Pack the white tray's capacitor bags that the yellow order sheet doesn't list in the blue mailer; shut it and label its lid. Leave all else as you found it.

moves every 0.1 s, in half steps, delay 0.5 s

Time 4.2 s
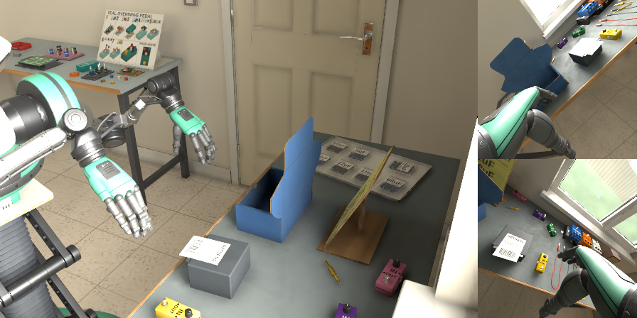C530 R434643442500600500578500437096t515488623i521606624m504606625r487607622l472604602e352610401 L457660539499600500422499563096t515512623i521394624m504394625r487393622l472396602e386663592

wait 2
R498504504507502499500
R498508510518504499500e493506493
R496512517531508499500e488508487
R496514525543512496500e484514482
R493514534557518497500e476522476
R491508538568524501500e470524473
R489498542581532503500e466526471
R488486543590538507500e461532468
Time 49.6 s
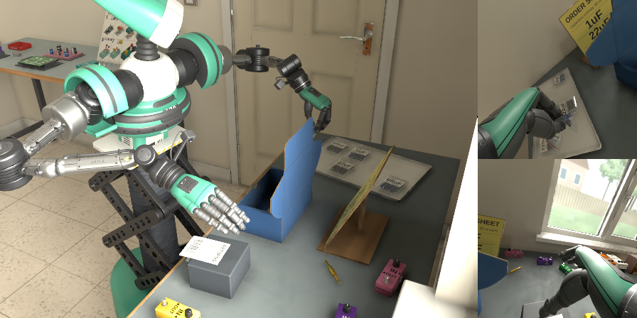C530 R486651451557582498553462424096t515488623i521606624m504606625r487607622l472604602e361626475 L554664579503600499415503553000t514467626i521451625m504452626r488453622l473451609e514634675

L445498407497498497500
L447500405497500494500
L447500405497500494500
L447500405496500496500
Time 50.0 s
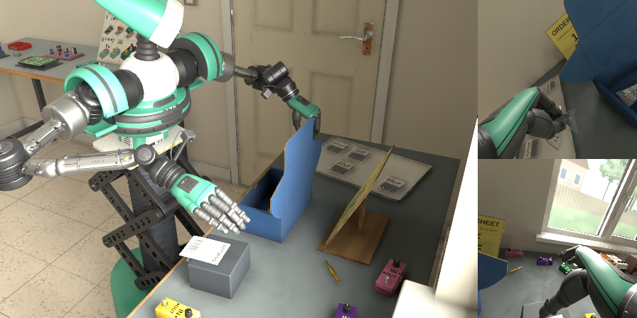C530 R487652451557582498553462424096t515488623i521606624m504606625r487607622l472604602e361626475 L541664560504600498414504551000t514467626i521451625m504452626r488453622l473451609e521651653

L448502407496500496500e491502403
L451506410495500494500
L456516419495500494500
L465536435
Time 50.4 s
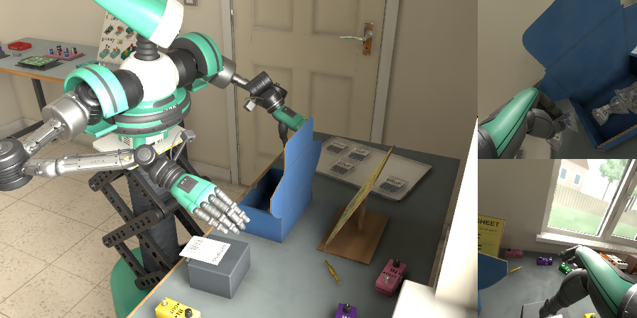C530 R486652451557582498553462424096t515488623i521606624m504606625r487607622l472604602e361626475 L530664540507600497414508550000t514467625i521451625m504451626r488453622l473451609e522657629

L477558451499500499500
L489576470499500499500
L495582486e487522512
L499572496
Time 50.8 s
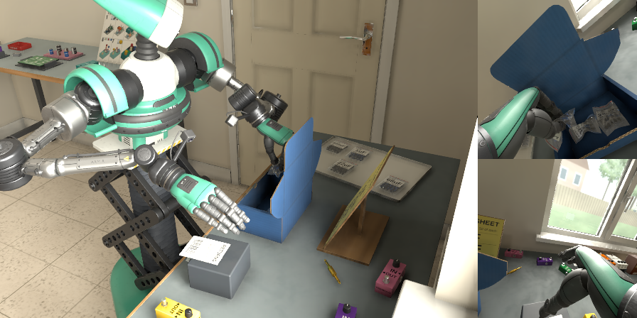C530 R486652451557582498553462424096t515488623i521606624m504606625r487607622l472604602e361626475 L520666521511599494414513550000t514467625i521451625m504452626r488453622l473451609e519658610

L500554500
L500532500
L500514500t502481494
L500506500t502488496i500502499m500498499r499494501l498495501
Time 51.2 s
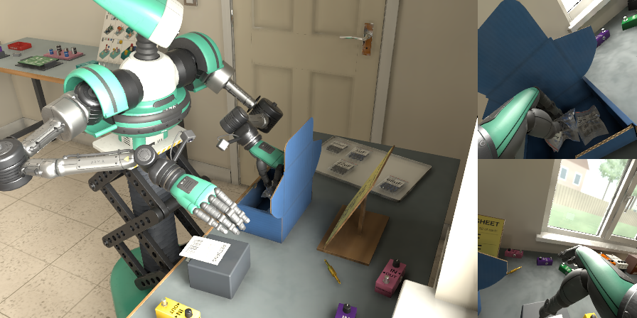C530 R486652451557582498553462424096t515488623i521606624m504606625r487607622l472604602e361626475 L516682514512599494414514550000t514466625i521451625m504452626r488453622l473451609e515662607

L501504501t501500498i501489501m500489499r500487501l498487501
L501502501t501507499i500482501m500480502r500483501l499480501
Lt501509499i500482499m500484500r501488499l501485500
Lr500492499l501493499
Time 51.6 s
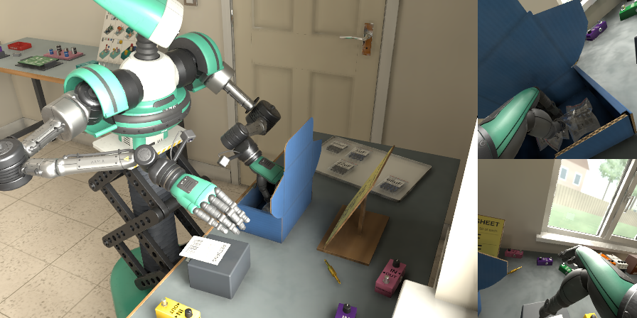C530 R486652451557582498553462424096t515488623i521606624m504606625r487607622l472604602e361626475 L516688513512599493414514550000t514466625i521452625m504452626r488453622l473451609e514664609

Lt500503500i500496500r500495499l501497499
L500496500r500496500
L500490500
L500480500
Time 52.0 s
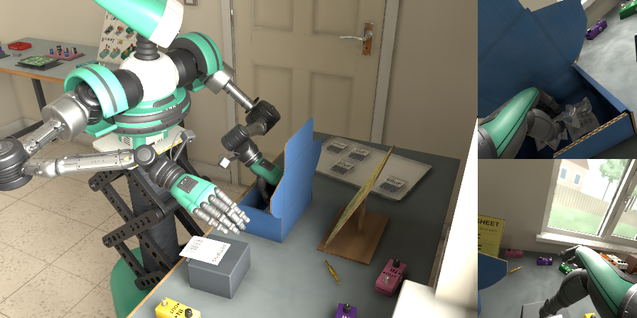C530 R486652451557582498553462424096t515488623i521606624m504606625r487607622l472604602e361626475 L517689513512599493414514550020t515471624i521437626m504435627r487438622l471433610e513665609

L499468501
L496452501
L494438503t500503500i500497500m500497500r500496500l500497500
L493434504t500509500i500491500m500491500r500491500l500491500e512476481
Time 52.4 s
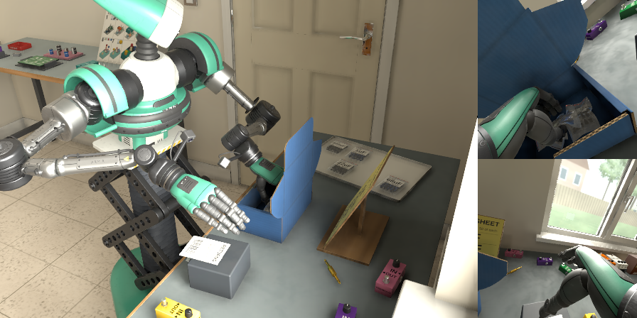C530 R486652451557582498553462424096t515488623i521606624m504606625r487607622l472604602e361626475 L517688513512599493414514550027t515474624i521433626m504432625r488432622l472430610e514664609

L493440504
L494454503t500506500
L494472503
L497488503
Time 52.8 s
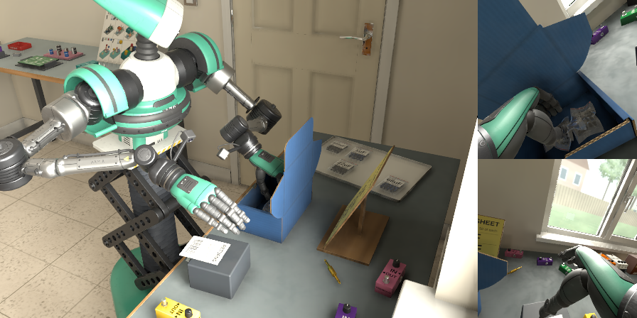C530 R486652451557582498553462424096t515488623i521606624m504606625r487607622l472604602e361626475 L516679514512599493414514550027t515474624i521432626m504432625r488431622l472429610e515662607

hold
hold
hold
hold
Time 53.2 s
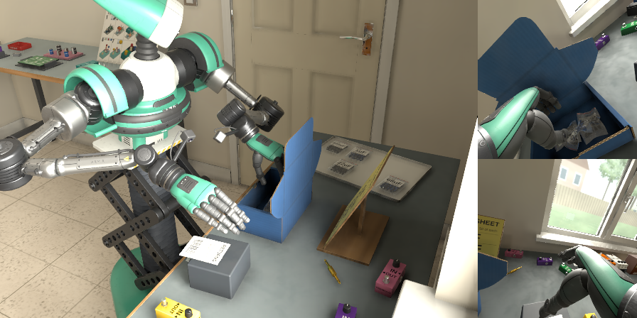C530 R486652451557582498553462424096t515488623i521606624m504606625r487607622l472604602e361626475 L515669514512599493414514550044t515483624i521424626m504424625r488423622l472421610e516659603

hold
hold
hold
hold
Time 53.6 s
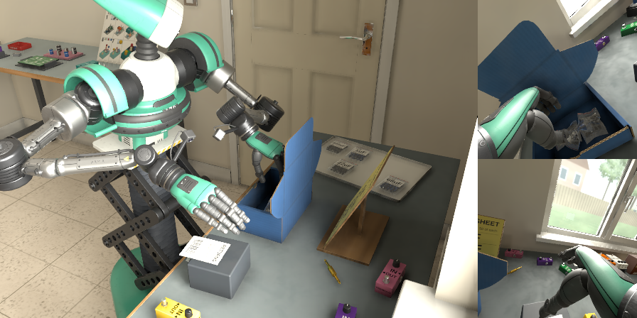C530 R486652451557582498553462424096t515488623i521606624m504606625r487607622l472604602e361626475 L515669515512599493414514550044t515483624i521424626m504423625r488423622l472421610e516659603

L500498500
hold
hold
hold
B497498500
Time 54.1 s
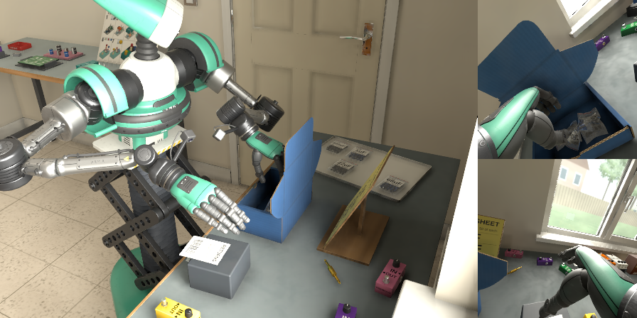C530 R486652451557582498553462424096t515488623i521606624m504606625r487607622l472604602e361626475 L515669515512599493414514550044t515483624i521424626m504423625r488423622l472421610e516659603

B491492500
B482484499
B474477498
B468473498
B465471498
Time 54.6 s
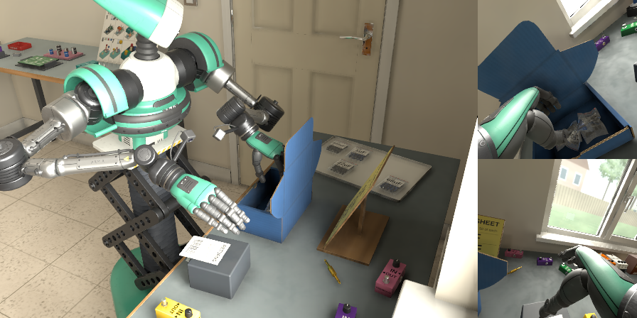C530 R486652451557582498553462424096t515488623i521606624m504606625r487607622l472604602e360626475 L515669515512599493414514550044t515483624i521424626m504423625r488423622l472421610e516658603

B466471498
B469474498
B475478499
B483485499
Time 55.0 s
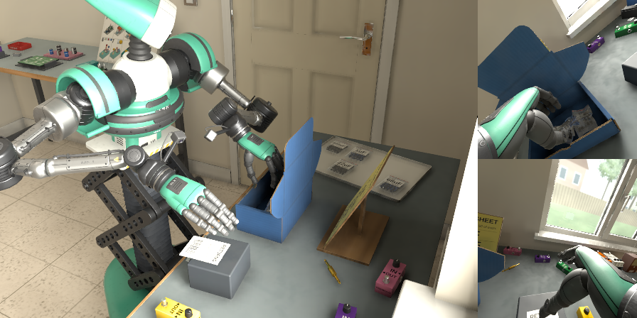C530 R475652451557582498553462424096t515488623i521606624m504606625r487607622l472604602e347626475 L504669514512599493414514550044t515483624i521424626m504423625r488423622l472421610e503658602

B492493500
hold
hold
hold
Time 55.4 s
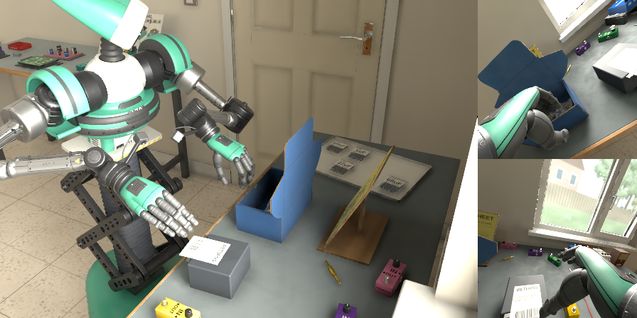C530 R455651450557582498552462424096t515488623i521606624m504606625r487607622l472604602e329626475 L484668513512599493415514550044t515483624i521424626m504423625r488423622l472421610e486658602

hold
hold
hold
hold
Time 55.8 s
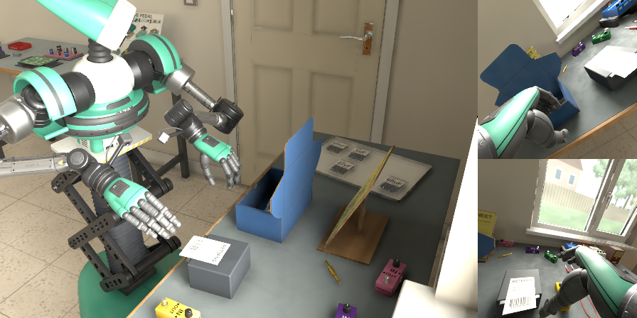C530 R452652450557582498552462424096t515488623i521606624m504606625r487607622l472604602e326626475 L480669513512599493415514550044t515483624i521424626m504423625r488423622l472421610e483658602

hold
hold
hold
R504502510499498499500t500504501i500496501m500496500r500496500l500497502 L507492502497500497500t500495500i500505500m500504500r500504500l500503500
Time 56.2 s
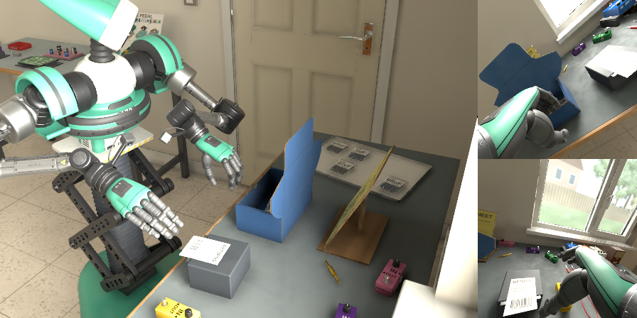C530 R451651450557582498552462424096t515488623i521606624m504606625r487607622l472604602e326626475 L480668513512599493415514550044t515483624i521424626m504423625r488423622l472421610e483658601

R512506522496498498500t500510501i500490501m500490500r500490500l500493504 L515482502497502494500i500506500m500505500r500505500l500504500
R522512539493496498500t500511501i500488501m500488500r500488500l500491505 L529464506493504490500t500495500m500505500r500505500
R531516553492494497500t500513500i500488500m500488500r500488500l501491504 L542450508489504485500m500501500l500504500
R541522569487490495500t500512500i500489500m500488500r500488500l501490504 L555440510485504481500t501493499i500504499m500501500
